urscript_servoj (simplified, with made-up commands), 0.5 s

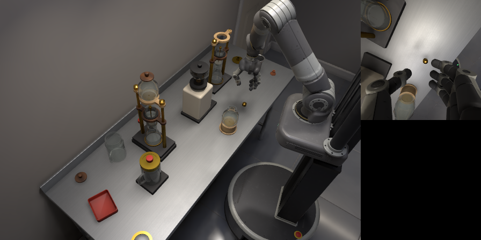R joints -8 36 -51 128 37 43 76, 392 -249 945, 0 0 -100, -97 -25 0, 45, tips 0 -35 176, 30 33 178, 0 33 178, -30 33 178. Torso joints 832. Base. Camera 238 1011 2064, 26 -59 -77, -91 -41 1
servoj([-0.1314, 0.6266, -0.8833, 2.2326, 0.6409, 0.7591, 1.3285])
rq_move(180)
set_thumb([0.000, -0.035, 0.176])
set_index([0.030, 0.033, 0.178])
set_middle([0.000, 0.033, 0.178])
set_ring([-0.030, 0.033, 0.178])
set_torso([0.832])
set_base([0.000, 0.000, 0.0000])

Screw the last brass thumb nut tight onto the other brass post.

servoj([0.1407, 0.7159, -0.5606, 2.2805, 0.9086, 0.4833, 0.8723])
set_thumb([0.000, -0.035, 0.175])
set_base([0.000, 0.000, -0.0002])
